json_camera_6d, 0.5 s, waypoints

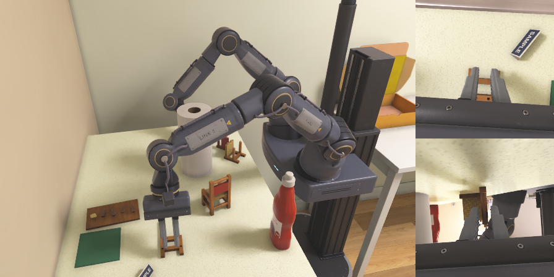R 33 -5 1221, 76 62 -21, 56 -45 70, 18. L -92 258 795, 8 98 18, -99 10 -12, 18. Base. Camera 686, -2 -85 -53
{"right": {"position": [0.033, -0.005, 1.221], "rotation": [-0.337, 0.649, 0.682, 0.558, -0.446, 0.700], "gripper": 0.018}, "left": {"position": [-0.092, 0.258, 0.795], "rotation": [0.130, 0.166, -0.977, -0.989, 0.097, -0.115], "gripper": 0.018}, "base": [0.000, 0.000, 0.000]}

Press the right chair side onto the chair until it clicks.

{"right": {"position": [0.032, -0.006, 1.220], "rotation": [-0.341, 0.646, 0.683, 0.559, -0.445, 0.700], "gripper": 0.018}, "left": {"position": [-0.093, 0.267, 0.803], "rotation": [0.131, 0.166, -0.977, -0.989, 0.097, -0.116], "gripper": 0.058}, "base": [0.000, 0.000, 0.000]}
